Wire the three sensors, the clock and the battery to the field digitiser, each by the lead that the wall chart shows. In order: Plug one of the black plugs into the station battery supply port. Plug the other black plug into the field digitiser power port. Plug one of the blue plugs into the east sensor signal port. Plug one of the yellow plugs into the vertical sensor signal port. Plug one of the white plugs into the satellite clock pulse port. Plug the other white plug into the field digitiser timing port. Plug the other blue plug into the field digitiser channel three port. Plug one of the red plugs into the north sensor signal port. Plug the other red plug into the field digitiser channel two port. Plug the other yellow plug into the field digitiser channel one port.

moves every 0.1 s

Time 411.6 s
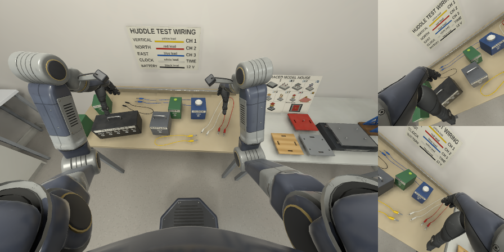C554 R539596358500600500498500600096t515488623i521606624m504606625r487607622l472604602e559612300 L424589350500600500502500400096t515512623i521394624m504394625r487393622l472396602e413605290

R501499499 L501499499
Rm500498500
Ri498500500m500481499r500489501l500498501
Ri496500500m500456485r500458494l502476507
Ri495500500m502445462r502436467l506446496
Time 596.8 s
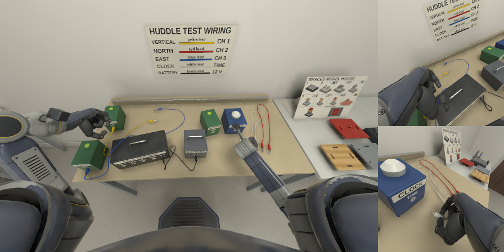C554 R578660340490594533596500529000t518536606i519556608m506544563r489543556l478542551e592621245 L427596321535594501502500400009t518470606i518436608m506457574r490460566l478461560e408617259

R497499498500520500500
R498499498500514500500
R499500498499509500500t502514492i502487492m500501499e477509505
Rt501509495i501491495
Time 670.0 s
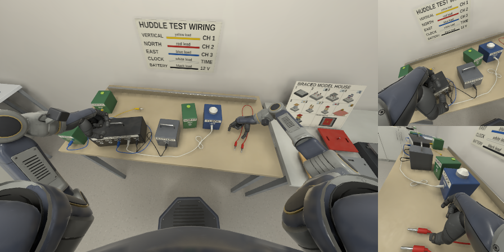C554 R574658357479592468417500556049t515503624i515590625m506544574r490540566l478539559e610595284 L427596321534594501502500400009t518470606i518436608m506457574r490460566l478461560e408617259

R506508495501478500500
R505506496501484499500
R503504497500490499500
R501502498500495500500
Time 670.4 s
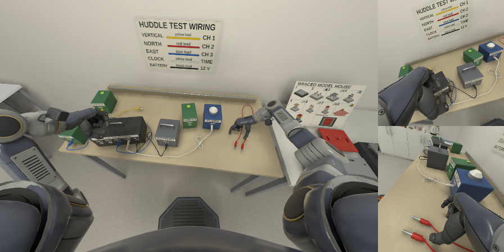C554 R576660355486593465407500538049t515503624i515590625m506544574r490540566l478539559e605592293 L427596321534594501502500400009t518470606i518436608m506457574r490460566l478461560e408617259

hold
R500499499
hold
R499500498
R495503493501500501500
R491507488501499503500
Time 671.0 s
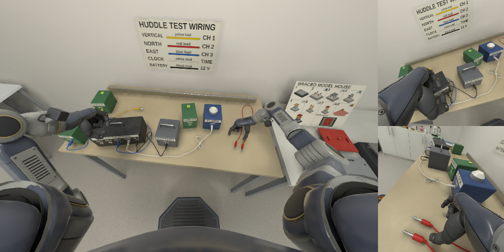C554 R574662353485593466407498536049t515503624i515590625m506544574r490540566l478539559e605593292 L427596321534594501502500400009t518470606i518436608m506457574r490460566l478461560e408617259

R488509484501499504500
R487510483502500504500
R492511488
R498511495
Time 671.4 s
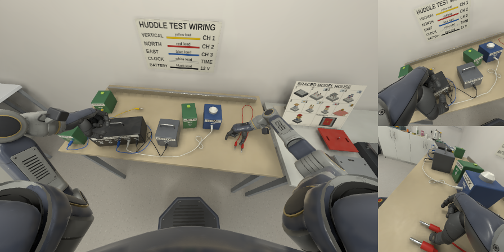C554 R570666348481593468407493536049t515503624i515590625m506544574r490540566l478539559e606599286 L427596321534594501502500400009t518470606i518436608m506457574r490460566l478461560e408617260

R503510497
R505508497
R509504496
R511502494
